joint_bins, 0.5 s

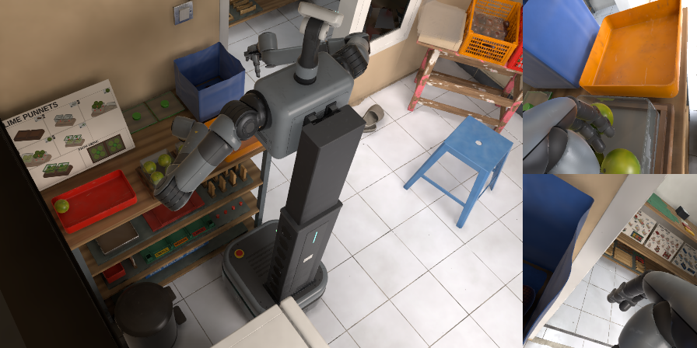R joints 35 56 -63 105 25 -67 83, 574 -206 138, -9 3 -100, 96 -28 -9, 96, tips 17 -13 122, 29 104 124, 6 107 125, -13 40 67. L joints -17 64 -31 132 37 -55 4, 330 242 91, -19 18 -96, -69 68 27, 61, tips 15 -6 120, 27 -89 124, 6 -80 125, -14 -43 56. Torso joints 863. Base. Camera -754 814 1726, 43 -37 -82, -57 -82 7

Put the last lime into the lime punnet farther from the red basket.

128 128 128 127 128 128 128 255 128 128 128 128 128 128 128 128 128 128 128 128 92 143 180 146 130 125 170 160 131 121 130 128 131 128 128 124 127 128 130 136 128 128 128 128
